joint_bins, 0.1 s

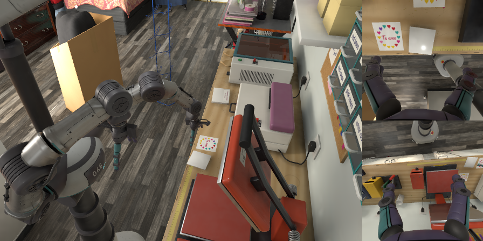R joints 156 10 64 67 152 109 142, 262 -52 1304, 0 0 -100, 0 100 0, 83, tips 0 -50 96, 8 49 97, -8 49 97. L joints 126 17 -29 85 31 -37 30, 362 383 966, 15 0 -99, -10 -100 -1, 83, tips 0 65 86, 8 -62 88, -8 -62 88. Torso joints 387. Camera 515 -453 1817, -19 72 -67, 97 26 0

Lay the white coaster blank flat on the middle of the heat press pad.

130 131 128 131 128 128 128 255 128 128 128 128 128 128 128 128 128 114 136 138 121 130 138 122 255 128 133 124 128 122 124 128 122 124 128
